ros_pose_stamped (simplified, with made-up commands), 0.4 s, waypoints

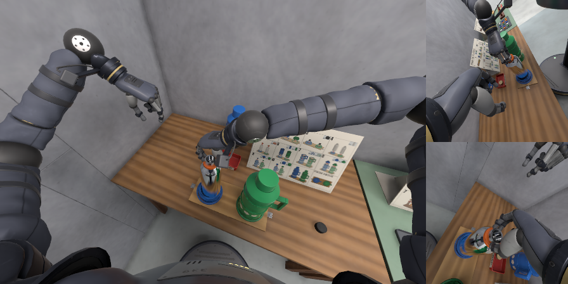R 403 36 1067, 0 0 -100, 46 89 0, 35, tips 12 23 124, 24 71 125, 6 74 126, -10 42 56, -22 42 51. L 479 235 1178, 0 0 -100, 3 100 0, 26, tips 15 -18 124, 15 -76 125, 7 -43 74, -10 -41 66, -21 -39 60. Base. Camera 128 6 1481, 65 5 -75, 7 -100 0
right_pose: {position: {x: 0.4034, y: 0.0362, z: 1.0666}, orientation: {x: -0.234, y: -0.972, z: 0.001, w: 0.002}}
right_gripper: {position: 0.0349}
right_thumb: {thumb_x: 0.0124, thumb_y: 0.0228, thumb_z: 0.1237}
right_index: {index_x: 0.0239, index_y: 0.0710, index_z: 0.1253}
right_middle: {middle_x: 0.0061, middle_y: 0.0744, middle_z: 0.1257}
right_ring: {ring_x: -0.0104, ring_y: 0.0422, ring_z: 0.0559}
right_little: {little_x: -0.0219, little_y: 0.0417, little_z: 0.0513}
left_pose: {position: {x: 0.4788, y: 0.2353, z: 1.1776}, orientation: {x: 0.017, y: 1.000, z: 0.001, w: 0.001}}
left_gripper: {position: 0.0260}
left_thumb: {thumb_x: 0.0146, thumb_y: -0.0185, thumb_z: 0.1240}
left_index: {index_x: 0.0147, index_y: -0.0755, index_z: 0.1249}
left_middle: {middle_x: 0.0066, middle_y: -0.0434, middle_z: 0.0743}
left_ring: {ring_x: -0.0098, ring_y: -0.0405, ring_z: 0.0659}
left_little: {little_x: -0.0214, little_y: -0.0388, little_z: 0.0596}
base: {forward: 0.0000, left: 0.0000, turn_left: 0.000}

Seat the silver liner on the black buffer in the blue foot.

right_pose: {position: {x: 0.4064, y: 0.0455, z: 1.0671}, orientation: {x: -0.240, y: -0.971, z: -0.002, w: 0.002}}
right_gripper: {position: 0.0195}
right_thumb: {thumb_x: 0.0180, thumb_y: 0.0539, thumb_z: 0.1128}
right_index: {index_x: 0.0219, index_y: 0.0550, index_z: 0.1207}
right_middle: {middle_x: 0.0055, middle_y: 0.0576, middle_z: 0.1197}
right_ring: {ring_x: -0.0106, ring_y: 0.0425, ring_z: 0.0555}
right_little: {little_x: -0.0211, little_y: 0.0408, little_z: 0.0521}
left_pose: {position: {x: 0.4788, y: 0.2351, z: 1.1768}, orientation: {x: 0.017, y: 1.000, z: 0.001, w: 0.001}}
left_gripper: {position: 0.0264}
left_thumb: {thumb_x: 0.0147, thumb_y: -0.0184, thumb_z: 0.1240}
left_index: {index_x: 0.0146, index_y: -0.0756, index_z: 0.1249}
left_middle: {middle_x: 0.0066, middle_y: -0.0435, middle_z: 0.0744}
left_ring: {ring_x: -0.0098, ring_y: -0.0406, ring_z: 0.0658}
left_little: {little_x: -0.0210, little_y: -0.0393, little_z: 0.0592}
base: {forward: -0.0001, left: 0.0000, turn_left: 0.001}
